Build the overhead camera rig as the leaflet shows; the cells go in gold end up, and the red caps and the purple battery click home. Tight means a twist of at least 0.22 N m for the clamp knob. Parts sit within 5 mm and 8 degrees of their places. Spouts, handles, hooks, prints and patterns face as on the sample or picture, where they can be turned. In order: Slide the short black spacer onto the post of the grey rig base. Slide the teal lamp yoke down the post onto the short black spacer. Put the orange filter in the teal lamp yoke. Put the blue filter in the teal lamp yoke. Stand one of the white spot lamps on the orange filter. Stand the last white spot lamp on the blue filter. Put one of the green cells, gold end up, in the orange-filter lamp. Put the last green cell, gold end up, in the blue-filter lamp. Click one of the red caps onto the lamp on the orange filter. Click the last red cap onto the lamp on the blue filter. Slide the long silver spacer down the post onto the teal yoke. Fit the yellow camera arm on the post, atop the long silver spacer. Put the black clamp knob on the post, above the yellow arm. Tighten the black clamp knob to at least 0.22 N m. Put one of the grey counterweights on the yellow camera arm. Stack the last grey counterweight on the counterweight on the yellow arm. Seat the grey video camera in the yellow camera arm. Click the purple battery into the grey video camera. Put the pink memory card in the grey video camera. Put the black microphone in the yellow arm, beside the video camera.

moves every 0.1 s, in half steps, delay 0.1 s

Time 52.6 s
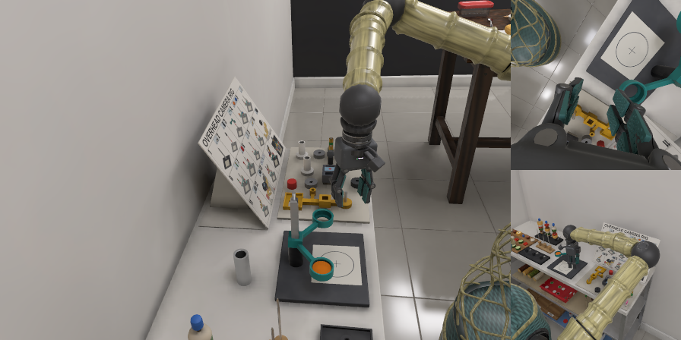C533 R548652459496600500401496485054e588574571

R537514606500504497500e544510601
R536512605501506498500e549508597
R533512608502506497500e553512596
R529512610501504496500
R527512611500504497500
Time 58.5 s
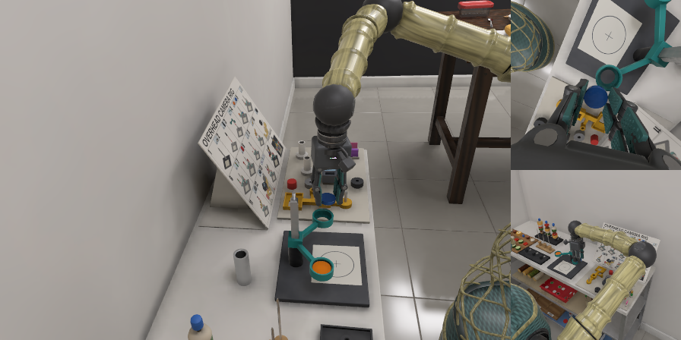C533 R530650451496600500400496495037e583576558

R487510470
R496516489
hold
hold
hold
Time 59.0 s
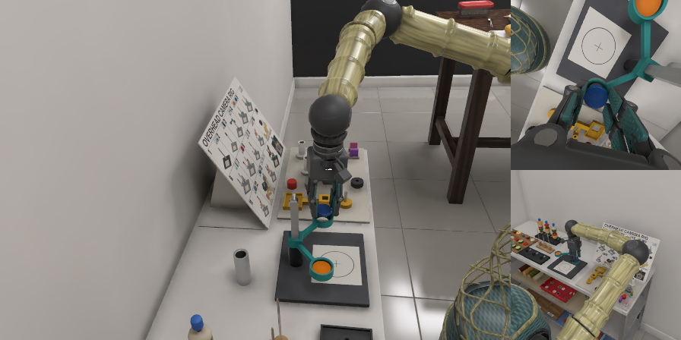C533 R529652447495600500400495495037e581578555

R500500500
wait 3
R500508500501500498500
R500516497504500498500
R498518496504500498500
R500512497
R500506500
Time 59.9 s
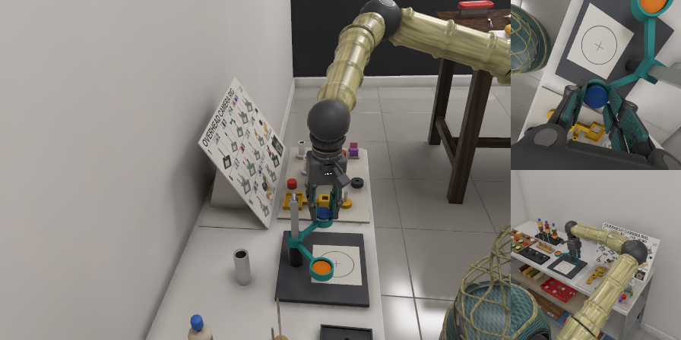C533 R528656446496600502400497495037e580579553

hold
hold
hold
R500500500500500500513
hold
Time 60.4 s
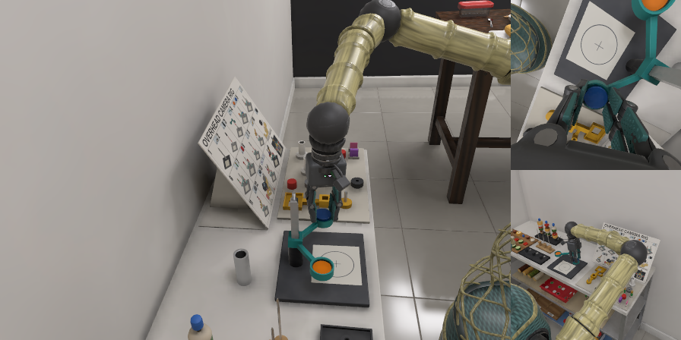C533 R528656446496600502400496494041e580579553

hold
hold
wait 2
R502486501
R502472504500500500486
R501458518500494500500
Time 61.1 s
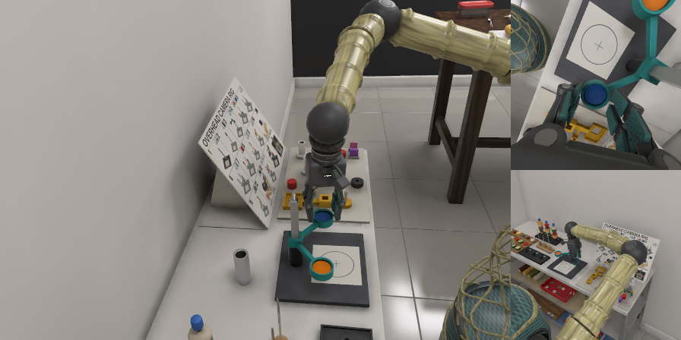C533 R528654447496600502400496494051e581578553

R498458539498488499500
R498474566498474499500
R496494588500460497500
R498506599500450497500
R497510600500446497500
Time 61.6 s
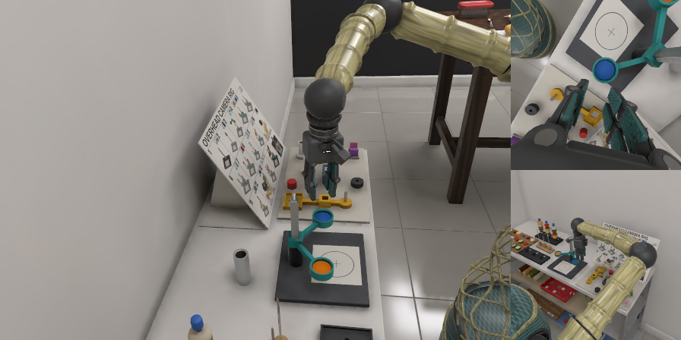C533 R528648462497600500404497471037e586578570

R497510603501446498500
R497510603501446498500e530532583
R499510604500446497500
R497510603500446497500
R497510603501446498500
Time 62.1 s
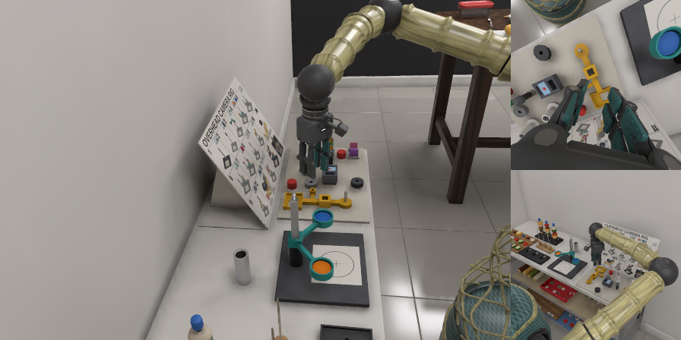C533 R527651490498600498430497428037e596586593

R497510603504446498500
R498510602502450497500
R497510596501458498500
R498514579500472500500
R499520557501486498500e523520533
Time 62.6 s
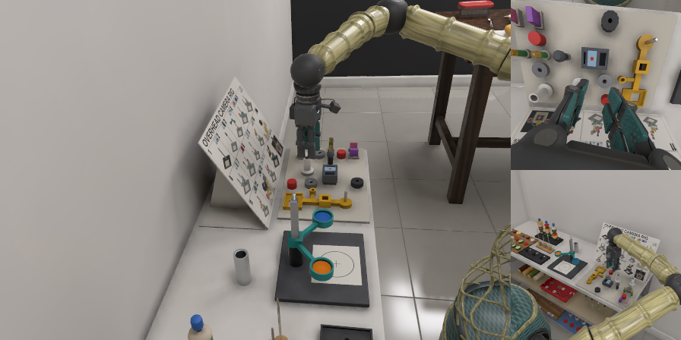C533 R527653517500600499467499405037e607591609

R499520532e510520517
R499516512
R500508500502500501500
R501504498
hold
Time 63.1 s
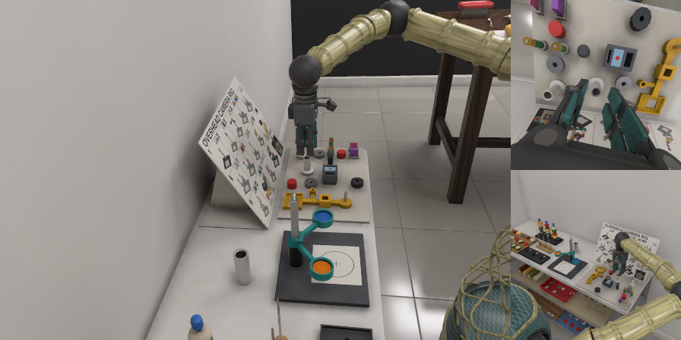C533 R527658523500600499471499404037e608594612

hold
hold
R500508497
R500518497
R500532500499500502500
R500540500
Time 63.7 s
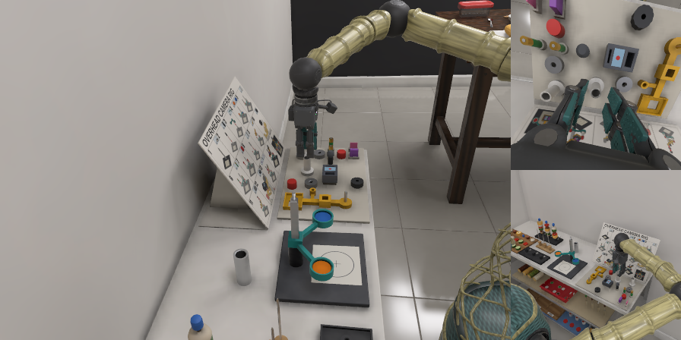C533 R526660523500600499471499404037e608596612

R500540500
R500536500502500501500
R501526498
R501516498
R500506500
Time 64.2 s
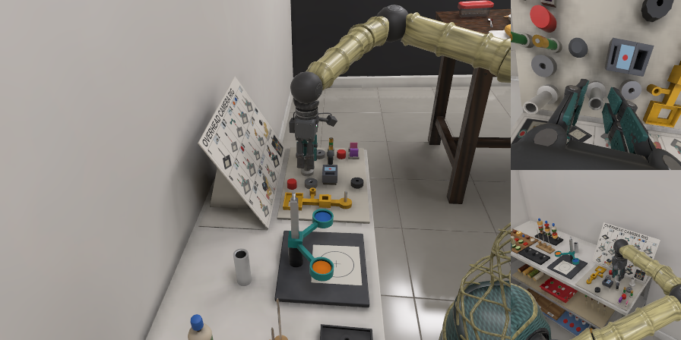C533 R526670523499600499471499404037e607599612

hold
R500498500500500500476
hold
hold
hold
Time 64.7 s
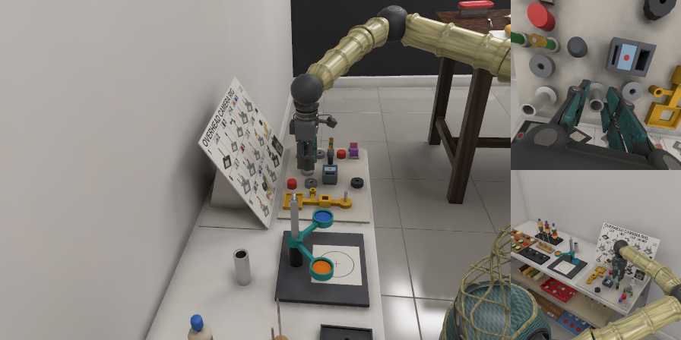C533 R526670523499600499471499404018e607599612

hold
hold
R501486498500500500492
R501468496
R501442486
R503424470
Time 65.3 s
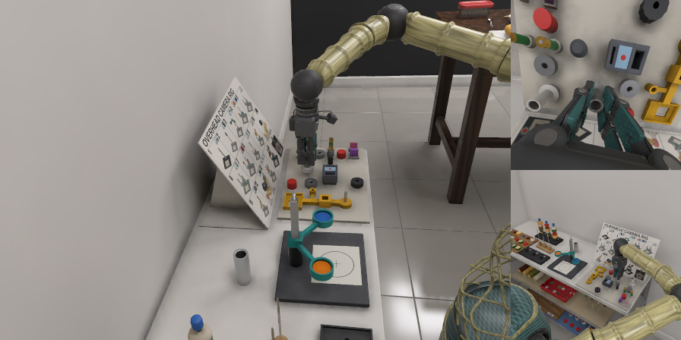C533 R527664522499600499471499404018e607596611

R506428442e480468467
R512444418
R514464402502500501500
R514476395
R514484392
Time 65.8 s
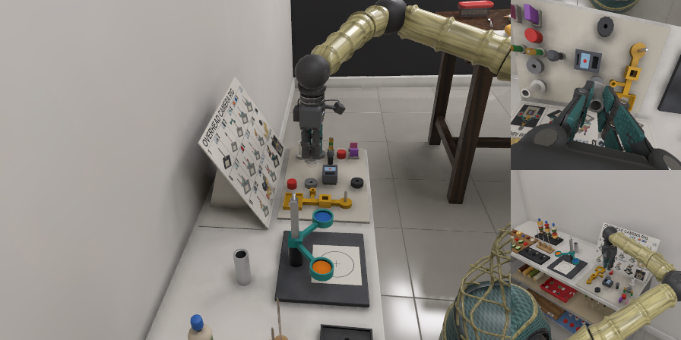C533 R529650501498600500471500404018e599588599

R513486394
R511486396499500502500e460490430
R510484394e461490425
R505484394e462490421
R504484392
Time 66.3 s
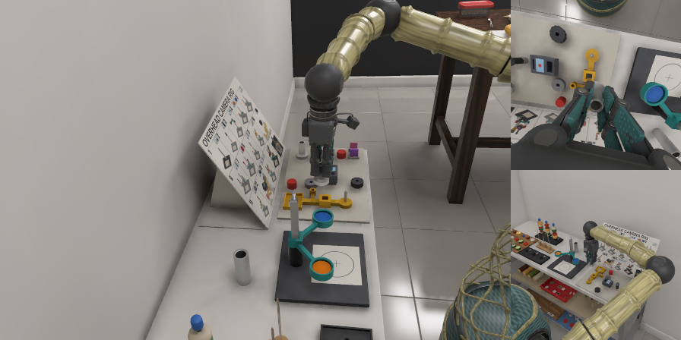C533 R532646472498600500471500404018e588584579

R501486393500500503500
R497486395
R494484395
R491484396
R490486394
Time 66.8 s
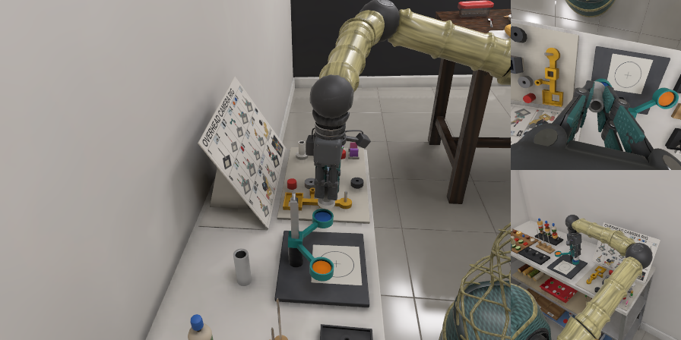C533 R530642444497600501471500404018e580580553

R487486395
R481486395500500503500
R479486396
R479488401
R479496411
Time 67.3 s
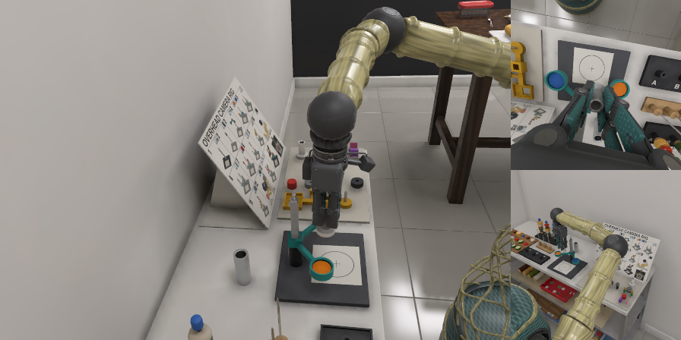C533 R525639416497600501471501404018e577580525

R484518438
R489538464
R494538485
R497524498
R501510498
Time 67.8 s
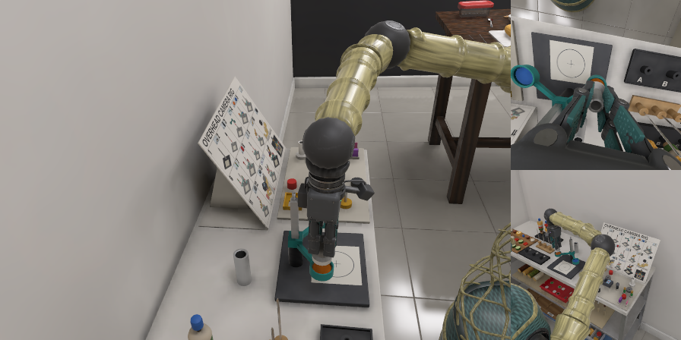C533 R523646407497600501471500404018e576585515

hold
R500500503
hold
hold
hold
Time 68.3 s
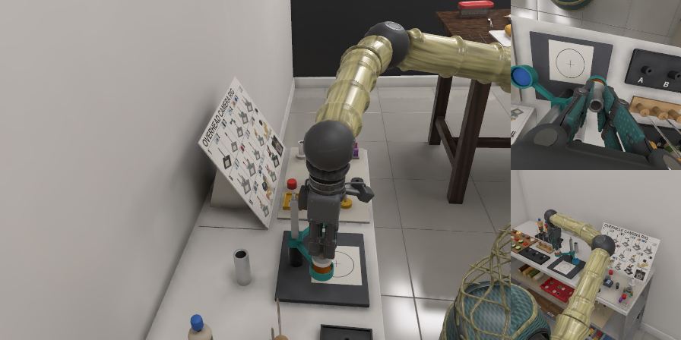C533 R523646407496600501471500404018e576585515

hold
R500506500502500501500
R502514501502500504500
R503520500502500504500
R502520501
R500516500
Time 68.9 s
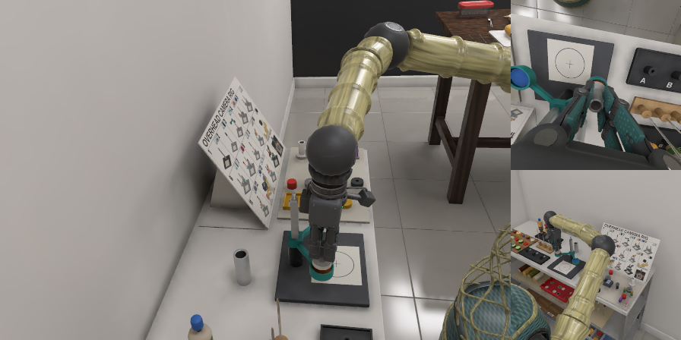C533 R523649407494600502471500404018e575586515

R500512500
hold
hold
hold
hold
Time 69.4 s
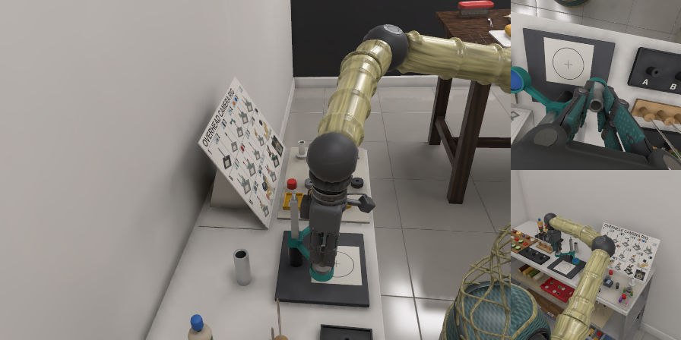C533 R523651407495600502471500404018e575587515

R500500500502500501515
hold
hold
R500498500
hold
hold
